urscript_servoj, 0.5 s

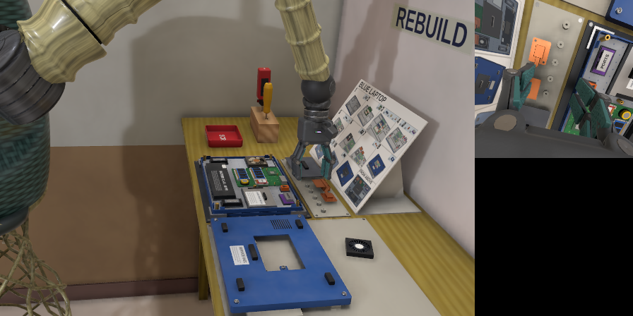R joints 130 15 -1 97 -27 -38 -45, 748 -386 62, -8 -11 -99, -81 58 0, 70. Torso joints 690. Camera -240 -1053 607, 66 63 -40, 71 -71 5
servoj([2.2669, 0.2663, -0.0177, 1.6979, -0.4673, -0.6620, -0.7777])
rq_move(96)
set_torso([0.690])

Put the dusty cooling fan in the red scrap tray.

servoj([2.2858, 0.1718, 0.0867, 1.7601, -0.4004, -0.5958, -0.6819])
